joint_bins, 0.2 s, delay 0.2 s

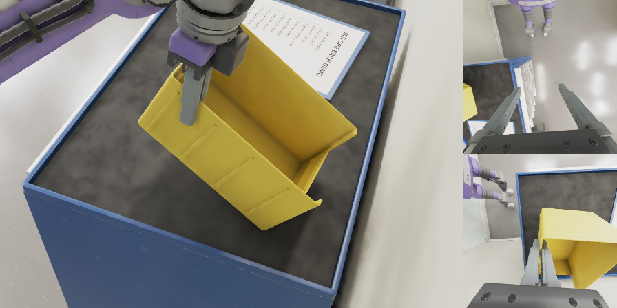R joints 31 16 71 12 86 66, 435 -399 1139, 3 14 -99, 99 -15 1, 3. L joints -26 16 51 -3 83 26, 414 -19 1234, 0 0 -100, 0 100 0, 80. Torso joints 288. Camera 17 -569 1591, 63 17 -76, 34 -94 6

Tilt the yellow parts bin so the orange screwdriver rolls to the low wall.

135 134 125 137 134 123 1 128 128 128 128 128 128 255 128
